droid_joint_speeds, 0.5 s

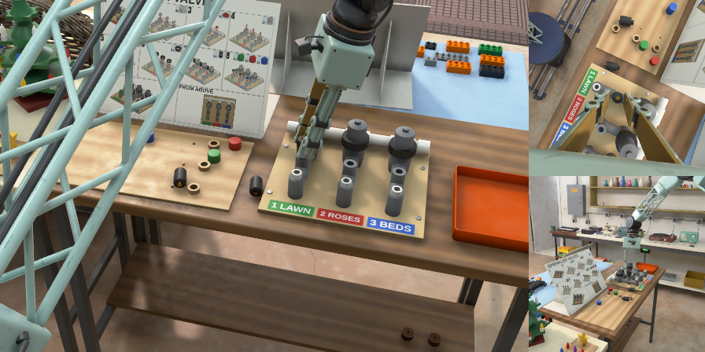R joints 41 54 85 15 49 -134, 722 -509 903, 5 23 -97, 99 -13 2, 35. Torso joints 177. Base. Camera -273 -190 1662, 75 -18 -63, -21 -98 3

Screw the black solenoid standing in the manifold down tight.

[-0.13, -0.10, 0.21, -0.41, -0.34, -1.03, 0.80, 0.000, 0.000, 0.000, 0.000]
